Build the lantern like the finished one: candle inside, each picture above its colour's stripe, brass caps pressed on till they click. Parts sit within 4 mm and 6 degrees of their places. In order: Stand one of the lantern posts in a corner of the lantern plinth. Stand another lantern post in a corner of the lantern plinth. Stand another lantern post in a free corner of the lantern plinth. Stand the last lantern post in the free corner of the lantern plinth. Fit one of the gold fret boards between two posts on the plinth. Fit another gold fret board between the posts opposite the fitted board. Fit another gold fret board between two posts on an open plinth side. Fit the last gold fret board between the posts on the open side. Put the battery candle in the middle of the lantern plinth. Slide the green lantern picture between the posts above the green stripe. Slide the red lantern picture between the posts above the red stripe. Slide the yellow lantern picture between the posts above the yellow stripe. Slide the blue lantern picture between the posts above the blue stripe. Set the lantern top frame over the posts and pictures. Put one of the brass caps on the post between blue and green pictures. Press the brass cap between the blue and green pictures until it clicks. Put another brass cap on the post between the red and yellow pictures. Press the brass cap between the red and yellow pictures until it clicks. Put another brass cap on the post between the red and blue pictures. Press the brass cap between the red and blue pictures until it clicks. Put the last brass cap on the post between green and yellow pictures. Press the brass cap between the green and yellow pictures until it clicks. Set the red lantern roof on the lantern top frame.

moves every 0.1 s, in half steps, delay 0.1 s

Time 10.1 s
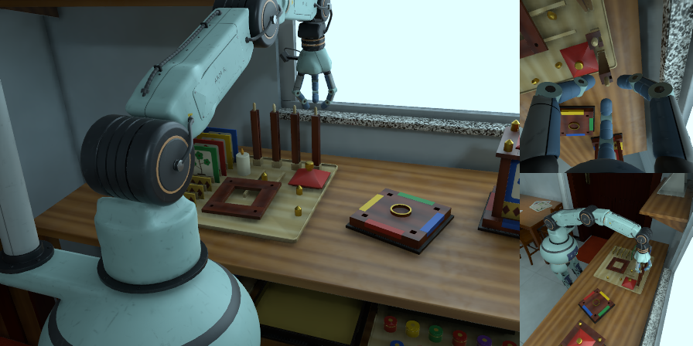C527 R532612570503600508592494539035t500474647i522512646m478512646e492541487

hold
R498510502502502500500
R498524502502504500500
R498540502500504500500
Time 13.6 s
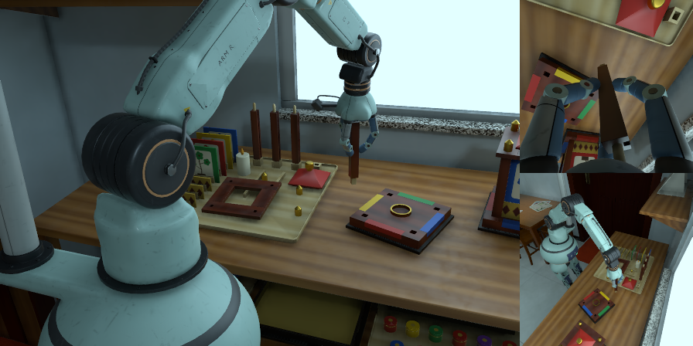C527 R553629523498600510553493584019t500482646i515509645m485509646e505517463

R550496387498458500500
R550498387498458498500
R550498387498456498500
R548498391498458500500
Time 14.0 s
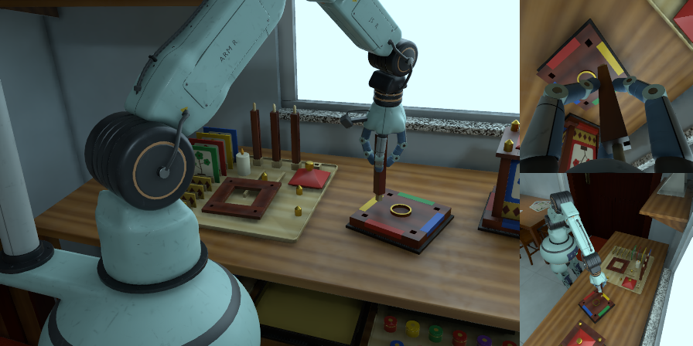C527 R563628502496600509528493596019t500482646i515509645m485509646e509513454

R545498398498462500500
R538506415498470498500
R525514441498478498500
R513516468498488500500
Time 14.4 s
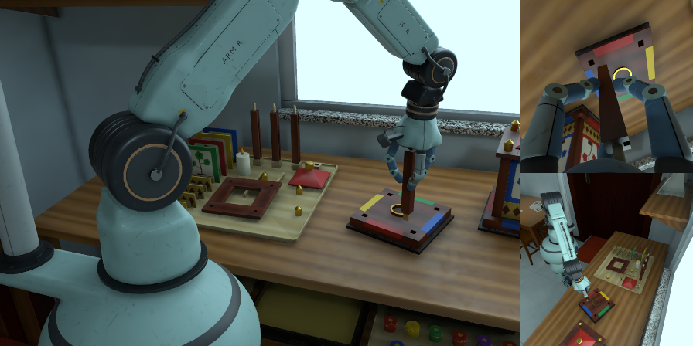C527 R573629479494600507499493600019t500482646i515509645m485509646e516512443

R506508489500494500500
R502502498i492494495m509493495
hold
hold
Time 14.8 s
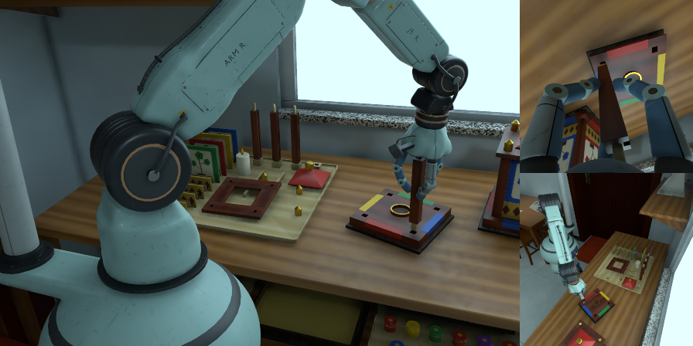C527 R574630476493600507494493600019t500482646i515509645m485509646e517513443

R500502502498504500500t500507497i494495497m507494496
R500506502498504502500t500506498i496496498m505495497
R498506500
R500506500
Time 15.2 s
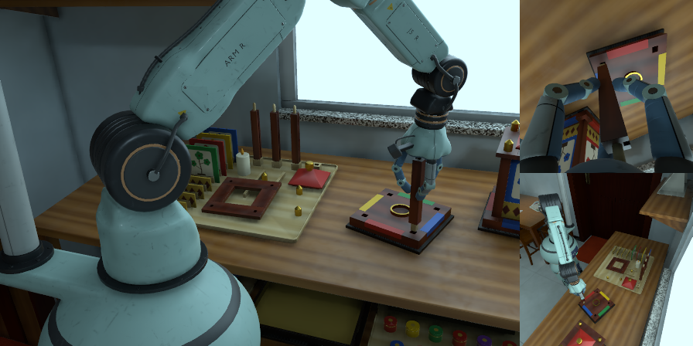C527 R574631476493600506496494600020t500481646i515508646m484509646e517514443

R500506500m506496497
R500510500
R500508500
R500508500
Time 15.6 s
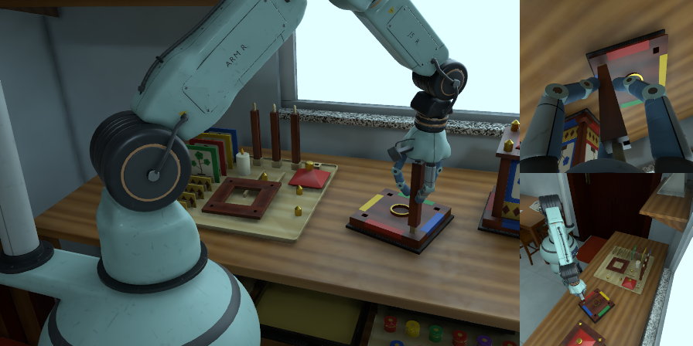C527 R574633476493600506496494600020t500481646i516508646m485509646e518515444

hold
hold
hold
R500508500
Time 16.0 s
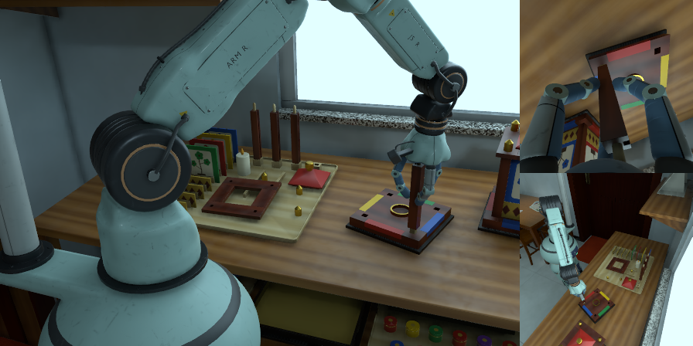C527 R574634476493600506496494600020t500481646i516508646m485509646e518515444

R500518500
R500520500
R500514500
R500506500
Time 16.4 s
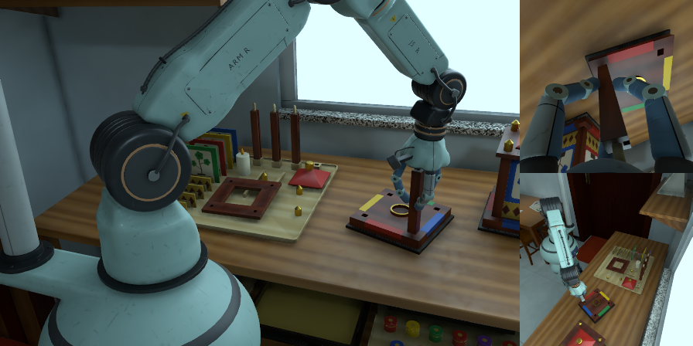C527 R574637476492600506496494600020t500481646i516508646m485509646e519517444

hold
Rt500507497i493495497m506494497
Rt500508496i492495496m507493496
R500502500t500507497i494496497m506495497
Rt500502499i498499499m502498499
Rt500499500i501500500m499501500
Rt500496500i503502500m497502500
Rt500495500i505502500m496503500
Rt500493500i506503500m494503500
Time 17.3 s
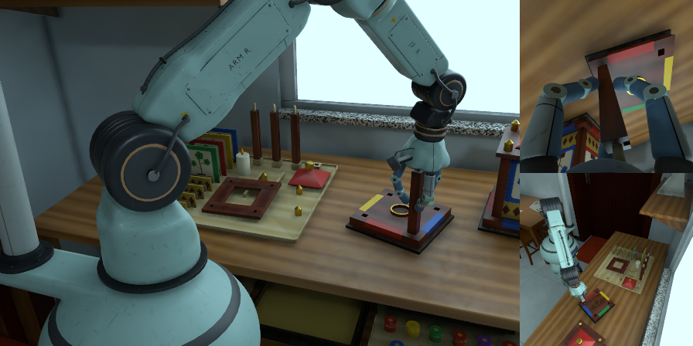C527 R574637476493600506496494600024t500479646i517510646m483510646e520517444

Rt500496500m496502500
hold
R500498500
R500476500
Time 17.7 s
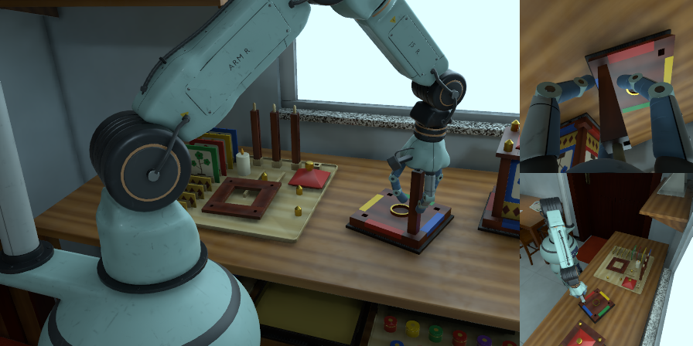C527 R574637476493600506496494600035t500474646i522512646m478513646e519517444

R500448500
R500418500
R498398502500502500500
R490394516500506500500
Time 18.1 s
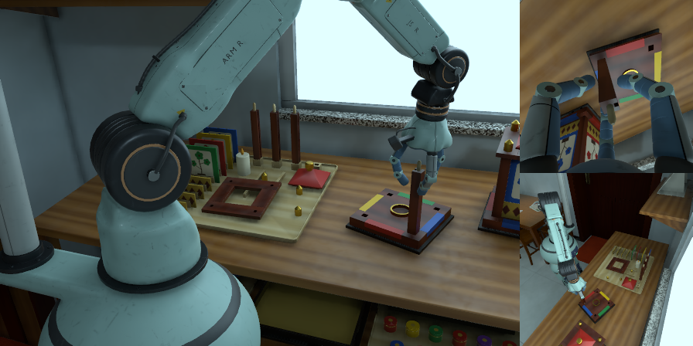C527 R574624476493600506496494600035t500474646i522512646m478513646e516511442

R479402536500512502500
R462440569500522502500
R448476599500532500500
R442496612500538500500
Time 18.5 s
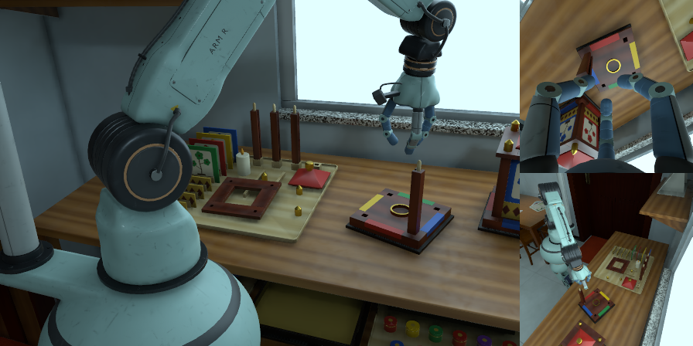C527 R568607487494600507509494599035t500474646i522512646m478513646e507503442

R440502612500538502500
R442506610500538502500
R440506612502538500500
R440504610502538500500
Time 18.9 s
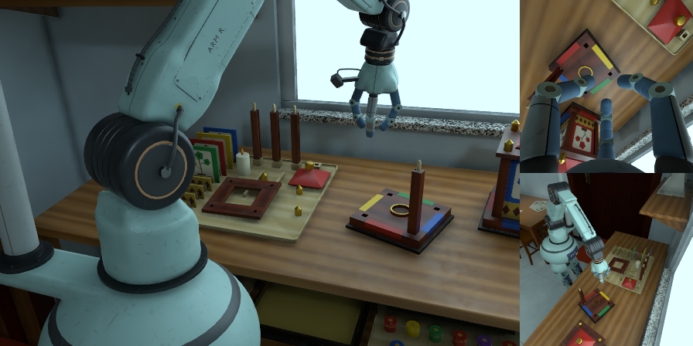C527 R555607511496600508537494593035t500474646i522512646m478513646e501505452

R442504608502538500500
R442504608502538500500
R442504608502538502500
R442504608502538502500
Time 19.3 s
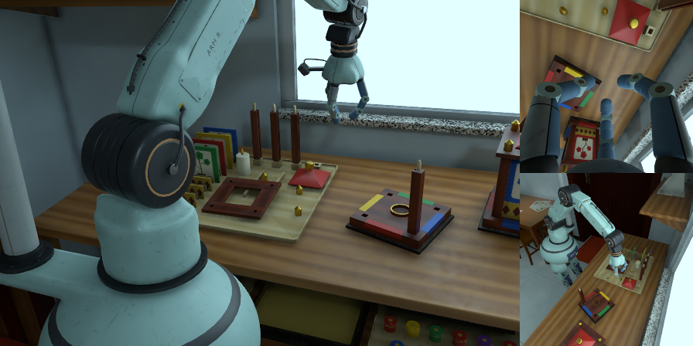C527 R542608535499600509562494579035t500474646i522512646m478513646e495510464

R440504608500538500500
R441504606500538500500
R441504606502538500500
R444506600502536500500
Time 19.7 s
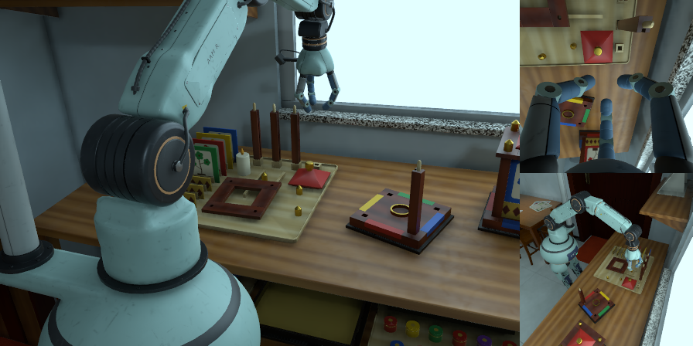C527 R529609558501600508581494558035t500474646i522512646m478513646e490521477

R449508589502532502500
R463516564502524502500
R478520542500516500500
R489514520
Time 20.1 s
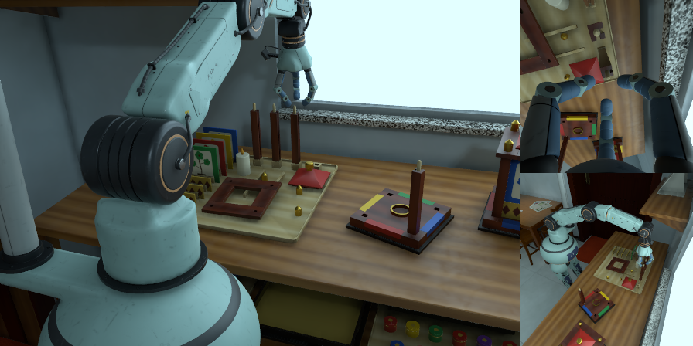C527 R519612575503600507592494538035t500474646i522512646m478513646e486541490

hold
R502498500502500500500
hold
R500502500
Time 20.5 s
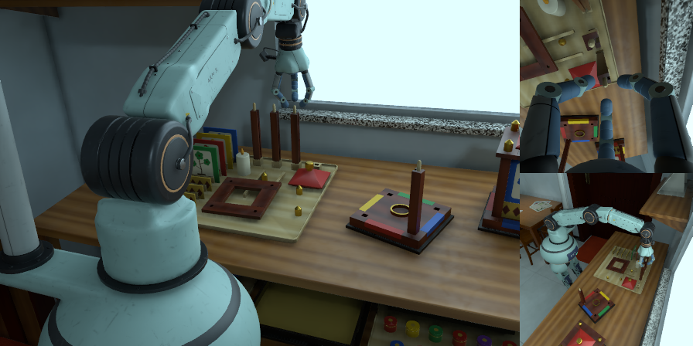C527 R519612576503600508592494538035t500474646i522512646m478513646e485542490

R500510498
R497522496502500500500
R500538498
R500554500
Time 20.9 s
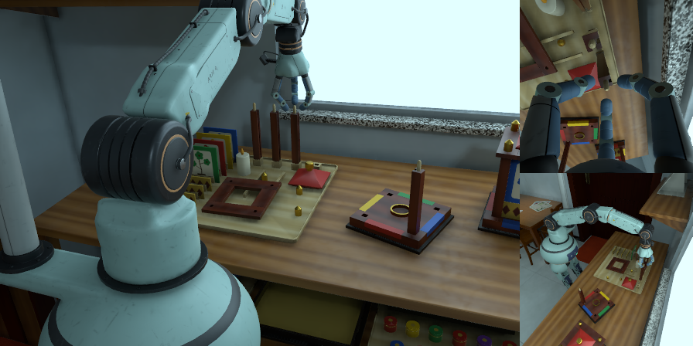C527 R518616576504600509592493538035t500474646i522512646m478513646e485540490

R500568502
R500572502
R500568500
R500562500
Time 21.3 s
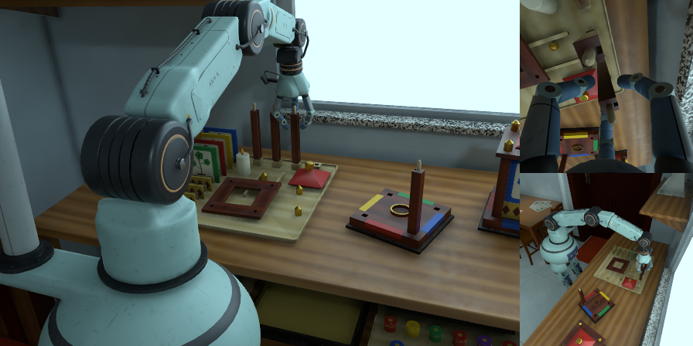C527 R518632576503600508592494538035t500474646i522512646m478513646e486547492

R500546500
R500530500
R500514500
hold
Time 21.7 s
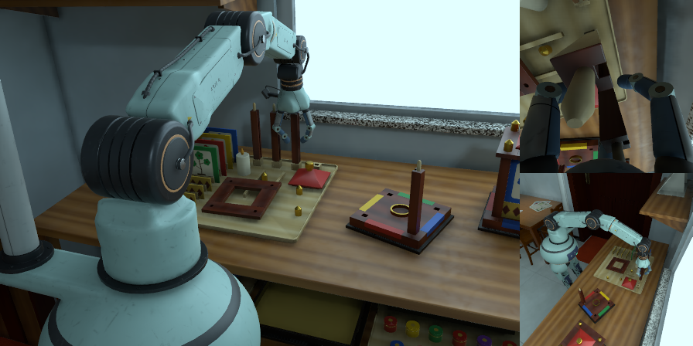C527 R518639576504600509592493538035t500474646i522512646m478513646e486550493

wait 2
Rt500510500i491495500m508495500
Rt500503499i497499499m503498499
Rt500503500i497499500m502499500
Ri496498500m503498500
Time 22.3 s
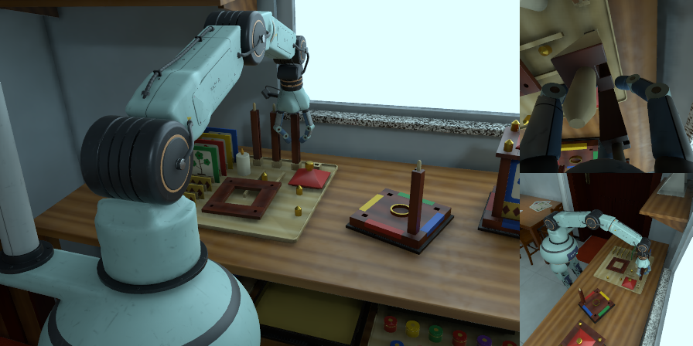C527 R518639576504600509592493538025t500479647i518510646m482510646e486550493

Rt500499501i497499501m502499501
Rt500499500i497498500m503498500
Rt500501500m501500500
Rt500506498i495497497m505497497
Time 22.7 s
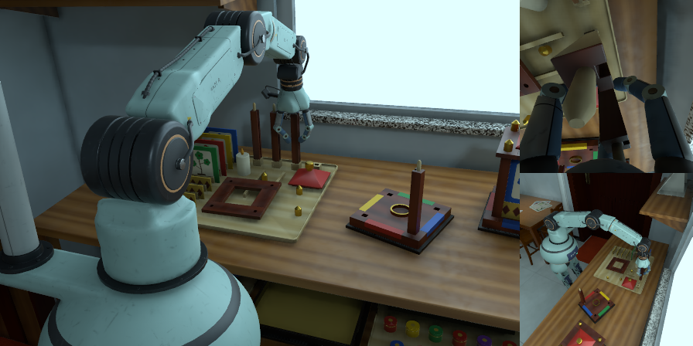C527 R518639576504600509592493538022t500479646i515509646m484509646e486550493

Rt500509497i491495495m509495495
Rt500510496i489493494m511494494
R500492500
R500472500m509494496
R501448496
R506432485
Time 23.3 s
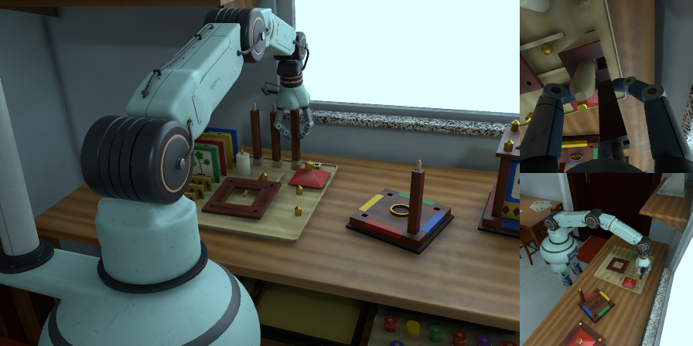C527 R518635576504600509592493538019t500481646i514509646m486508645e486549492

R515432463500504502500
R528442433498508502500
R537458409498512500500
R541478399500512500500
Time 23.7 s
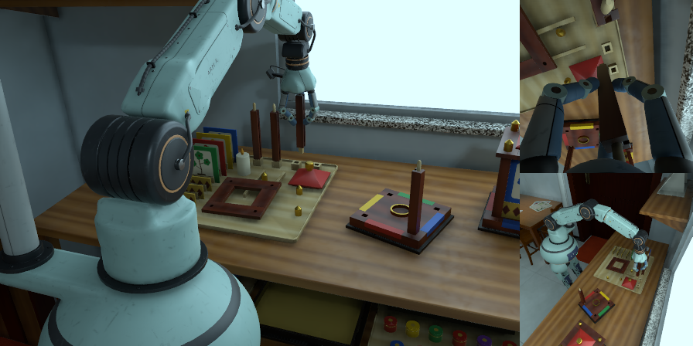C527 R523622566503600509594494534019t500480646i514508646m486508646e487534486

R541494397500512500500
R543504394498512500500
R543508394498514500500
R543508394498514500500
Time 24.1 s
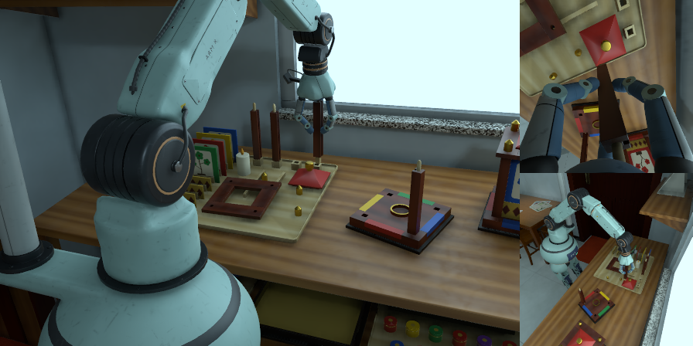C527 R532621543504600509597494525019t500480646i514508646m486508646e490517473

R543506394498512500500
R543508394498512500500
R543508396498512500500
R543508394498514500500
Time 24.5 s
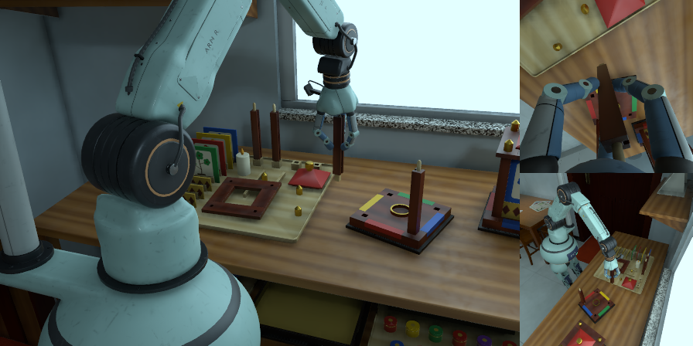C527 R543623517505600508599494514019t500480646i514508646m486508646e495506460

R540512403498512500500
R535522414498510500500
R527528437500508500500
R517532463
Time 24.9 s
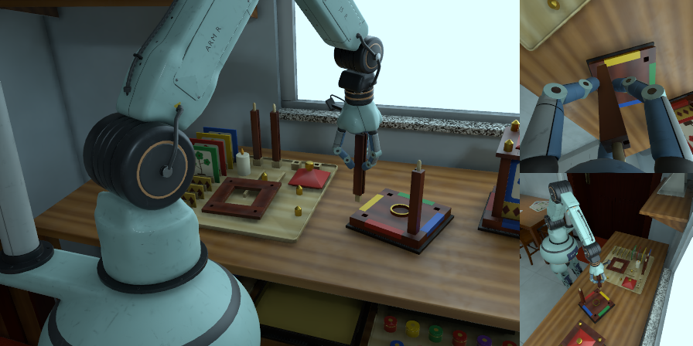C527 R550626500505600507600495507019t500480646i514508646m486508646e499504453

R506526485498502500500
R501514494
hold
hold
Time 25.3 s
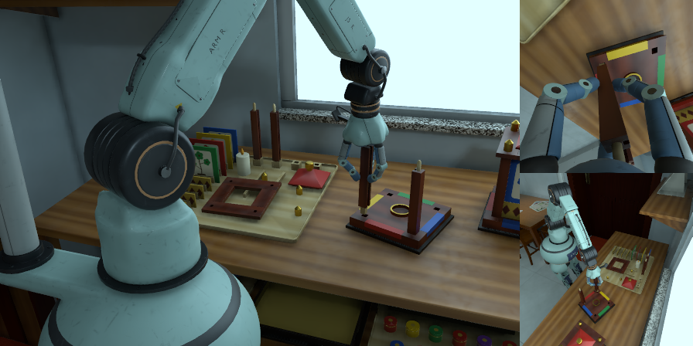C527 R552630496505600507600495505019t500480646i514508646m486508646e501506453

hold
R500502502499500496500
hold
R500502502499500496500
R500504500i491494495
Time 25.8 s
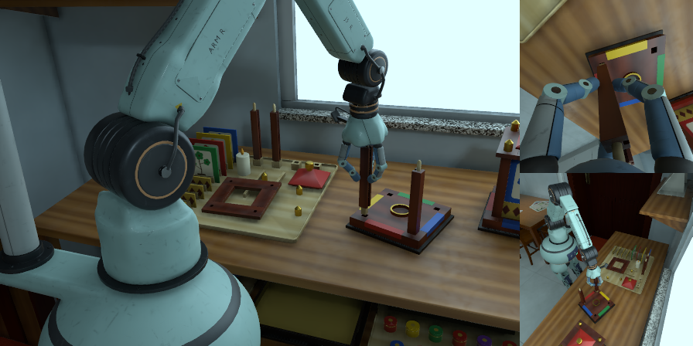C527 R552631497506600507600493505019t500480646i514508646m486508646e501506453

R500506500
R500508500
R500508500
R500508500
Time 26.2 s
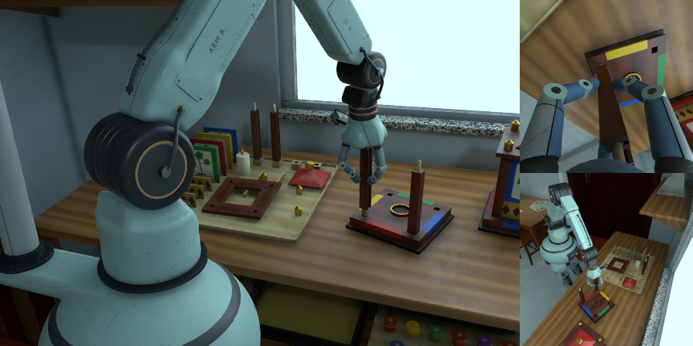C527 R552632497507600506600492505019t500480646i514508646m486508646e501506454

hold
hold
hold
R500508500
